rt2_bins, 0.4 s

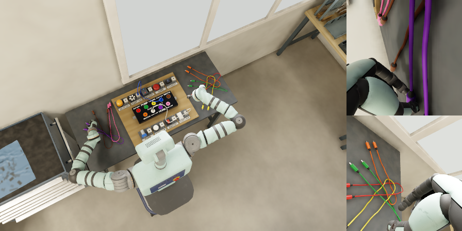R 358 -501 1061, -17 -19 -97, 77 -64 0, 11, tips 13 23 104, 13 56 105, 5 37 63. L 590 295 831, 56 47 -68, -64 76 0, 3, tips 13 -28 104, 13 -52 106, 5 -36 62. Base. Camera -148 141 2694, 26 -22 -94, -47 -88 7

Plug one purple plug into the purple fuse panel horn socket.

0 128 128 128 128 128 128 222 128 128 128 128 128 128 128 128 128 128 128 128 128 128 128 255 129 117 124 130 141 122 128 128 126 128 128 128
